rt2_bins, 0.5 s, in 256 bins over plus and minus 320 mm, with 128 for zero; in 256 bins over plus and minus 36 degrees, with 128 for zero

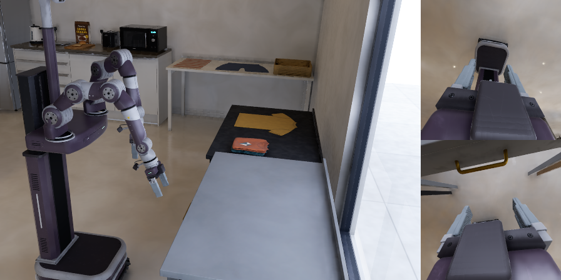R 547 -192 839, 37 0 -93, 0 -100 0, 94. L 342 55 890, 0 0 -100, 0 -100 0, 66. Base. Camera 1016 -1732 1723, -15 92 -37, 98 18 4

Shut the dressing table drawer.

0 115 128 136 128 132 128 0 128 128 128 128 128 128 76 128 128 128
